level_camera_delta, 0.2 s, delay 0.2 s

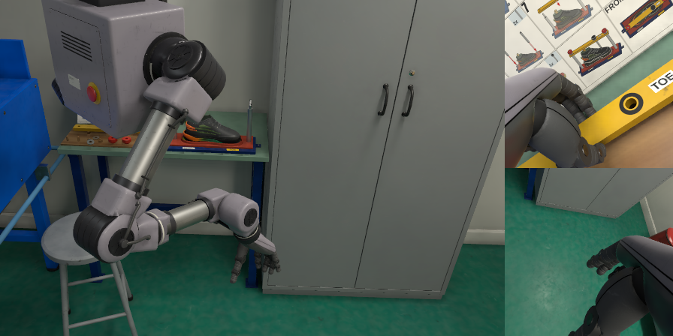R 25 844 883, -14 96 -26, 63 29 72, 96, tips 15 -12 123, 26 105 124, 5 106 125, -16 106 122, -40 102 103. L -550 879 1773, 0 100 0, -1 0 -100, 32, tips 15 -23 124, 23 -71 125, 5 -70 125, -11 -40 65, -27 -37 59. Base. Camera 1691, 2 51 86, 100 -4 0

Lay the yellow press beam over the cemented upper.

R500500500t500500500i500500500 L500496500500500500484t501484496i499507498m500509497r500500496l500500496 B500500500
